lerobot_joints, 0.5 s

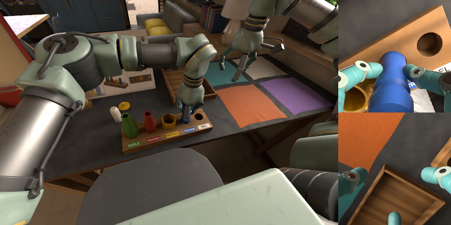R joints 112 63 -89 98 -130 139 74, 450 -393 199, 0 0 -100, 0 100 0, 74, tips 0 -45 146, 39 22 147, -39 23 146. L joints 103 -14 -94 82 -109 102 -26, 386 -184 87, 0 0 -100, 0 -100 0, 29, tips 0 19 146, 21 -13 146, -21 -12 146. Torso joints 245. Base. Head -16 50. Camera 99 -25 475, 61 -18 -77, -28 -96 0
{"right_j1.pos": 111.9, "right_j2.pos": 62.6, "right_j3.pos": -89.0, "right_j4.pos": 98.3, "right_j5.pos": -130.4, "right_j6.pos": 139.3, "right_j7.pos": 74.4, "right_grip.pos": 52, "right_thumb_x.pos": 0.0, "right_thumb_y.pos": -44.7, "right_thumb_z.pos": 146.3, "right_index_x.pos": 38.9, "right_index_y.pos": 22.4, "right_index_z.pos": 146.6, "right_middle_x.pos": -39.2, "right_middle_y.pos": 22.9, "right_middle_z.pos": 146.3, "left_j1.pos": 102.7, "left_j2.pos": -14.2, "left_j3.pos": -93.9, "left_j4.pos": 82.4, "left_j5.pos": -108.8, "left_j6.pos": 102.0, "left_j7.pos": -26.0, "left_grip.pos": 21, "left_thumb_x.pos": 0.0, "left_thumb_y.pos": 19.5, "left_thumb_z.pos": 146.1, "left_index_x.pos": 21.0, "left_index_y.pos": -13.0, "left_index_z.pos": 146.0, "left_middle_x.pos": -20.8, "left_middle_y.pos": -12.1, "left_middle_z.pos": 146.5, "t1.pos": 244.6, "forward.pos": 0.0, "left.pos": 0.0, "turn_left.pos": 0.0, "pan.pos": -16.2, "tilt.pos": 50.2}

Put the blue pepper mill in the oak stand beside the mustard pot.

{"right_j1.pos": 111.9, "right_j2.pos": 62.6, "right_j3.pos": -89.0, "right_j4.pos": 98.2, "right_j5.pos": -130.4, "right_j6.pos": 139.3, "right_j7.pos": 74.4, "right_grip.pos": 52, "right_thumb_x.pos": 0.0, "right_thumb_y.pos": -44.3, "right_thumb_z.pos": 146.3, "right_index_x.pos": 38.6, "right_index_y.pos": 22.1, "right_index_z.pos": 146.5, "right_middle_x.pos": -38.9, "right_middle_y.pos": 22.7, "right_middle_z.pos": 146.5, "left_j1.pos": 102.6, "left_j2.pos": -14.2, "left_j3.pos": -94.0, "left_j4.pos": 82.3, "left_j5.pos": -108.9, "left_j6.pos": 101.9, "left_j7.pos": -26.0, "left_grip.pos": 29, "left_thumb_x.pos": 0.0, "left_thumb_y.pos": 28.3, "left_thumb_z.pos": 146.6, "left_index_x.pos": 27.6, "left_index_y.pos": -16.8, "left_index_z.pos": 146.4, "left_middle_x.pos": -27.4, "left_middle_y.pos": -16.0, "left_middle_z.pos": 147.0, "t1.pos": 244.6, "forward.pos": -0.1, "left.pos": -0.2, "turn_left.pos": 0.0, "pan.pos": -16.2, "tilt.pos": 50.2}
